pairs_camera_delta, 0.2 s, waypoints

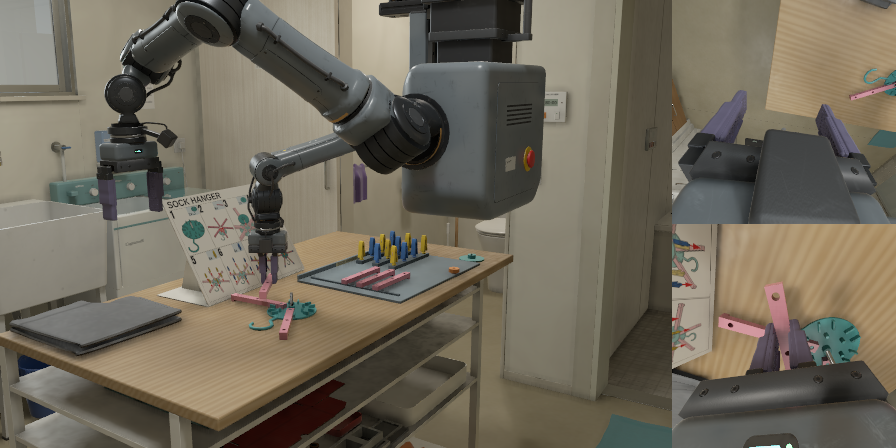R -173 141 1734, 1 98 20, 100 0 -5, 17. L -374 -28 1233, 1 98 20, 56 -17 81, 94. Base. Camera 542, -1 -98 -20

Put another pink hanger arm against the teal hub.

R: position x=-2 y=+8 z=-42 rotation rx=+0.3 ry=+21.1 rz=+4.2 grip=-17 | L: position x=+0 y=+0 z=+0 | base forward=+0 left=+0 turn_left=+0.0
